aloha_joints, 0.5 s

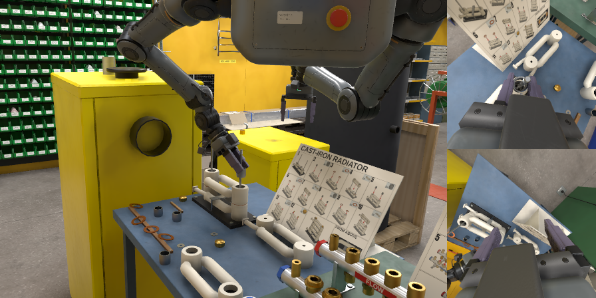R joints 30 -12 -28 79 11 -111 19, 535 6 347, 0 0 -100, 0 -100 0, 94. L joints 61 54 -107 95 -38 21 18, 344 182 201, -21 -64 -74, -95 32 0, 32. Torso joints 681. Base. Camera -940 15 608, 95 17 -26, 18 -98 3
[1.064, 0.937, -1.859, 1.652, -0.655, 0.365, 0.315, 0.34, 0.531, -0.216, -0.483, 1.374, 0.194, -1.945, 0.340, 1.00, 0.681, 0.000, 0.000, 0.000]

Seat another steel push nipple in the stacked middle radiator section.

[1.020, 0.888, -1.879, 1.566, -0.612, 0.377, 0.284, 0.00, 0.530, -0.217, -0.482, 1.374, 0.194, -1.945, 0.340, 1.00, 0.681, 0.000, 0.000, 0.000]
